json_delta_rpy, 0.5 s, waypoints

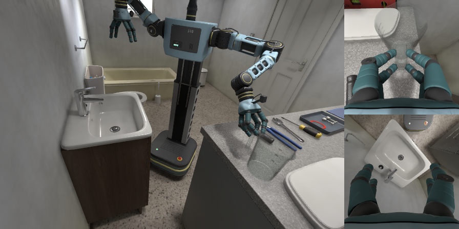R 406 -245 548, 0 0 -100, 0 100 0, 112, tips 19 -66 131, 19 66 131, -19 66 131, -19 -66 131. L 557 512 324, 56 50 -66, 67 -74 0, 16, tips 19 15 131, 19 -17 131, -19 -17 131, -19 16 131. Camera 1171 380 695, -79 -30 -54, -41 90 11

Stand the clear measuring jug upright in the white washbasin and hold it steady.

{"right": {"position": {"x": 0.0, "y": 0.3, "z": 0.1}, "rotation": {"roll": 0.0, "pitch": -0.1, "yaw": 0.0}}, "left": {"position": {"x": 0.1, "y": 0.3, "z": 50.5}, "rotation": {"roll": 0.0, "pitch": -0.1, "yaw": 0.0}, "grip": 0.01, "thumb": {"thumb_x": 0.0, "thumb_y": -15.9, "thumb_z": -6.9}, "index": {"index_x": 0.0, "index_y": 24.0, "index_z": -11.6}, "middle": {"middle_x": 0.0, "middle_y": 23.8, "middle_z": -11.3}, "ring": {"ring_x": 0.0, "ring_y": -22.6, "ring_z": -10.4}}}
